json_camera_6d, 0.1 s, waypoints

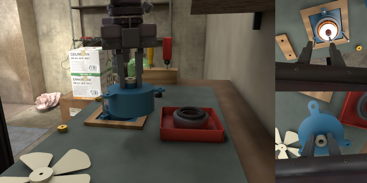R -16 -22 483, 4 96 29, 98 -8 16, 26. L -48 -96 659, 3 96 29, -51 26 -82, 36. Base. Camera 1131, -3 -96 -29
{"right": {"position": [-0.016, -0.022, 0.483], "rotation": [-0.173, -0.275, 0.946, 0.984, -0.085, 0.155], "gripper": 0.026}, "left": {"position": [-0.048, -0.096, 0.659], "rotation": [0.860, 0.123, -0.495, -0.510, 0.259, -0.820], "gripper": 0.036}, "base": [0.000, 0.000, 0.000]}

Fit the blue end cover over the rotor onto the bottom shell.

{"right": {"position": [-0.026, -0.063, 0.517], "rotation": [-0.176, -0.283, 0.943, 0.984, -0.077, 0.160], "gripper": 0.000}, "left": {"position": [-0.030, -0.093, 0.706], "rotation": [0.851, 0.131, -0.508, -0.524, 0.257, -0.812], "gripper": 0.036}, "base": [0.000, 0.000, 0.000]}
